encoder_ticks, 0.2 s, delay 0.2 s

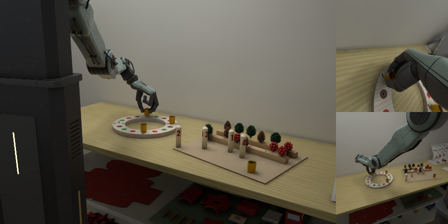R joints -10 46 41 -37 -83 86, 779 -3 58, 0 0 -100, 28 -96 0, 22, tips 19 36 148, 31 77 150, 8 77 149, -13 51 67. Torso joints 647. Base. Camera -813 -559 506, 93 26 -26, 27 -96 1
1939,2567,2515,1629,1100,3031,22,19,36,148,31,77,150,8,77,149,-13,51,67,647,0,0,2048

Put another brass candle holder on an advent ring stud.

1948,2500,2640,1647,1137,2884,27,20,33,148,30,79,150,8,80,150,-13,51,69,647,0,0,2048
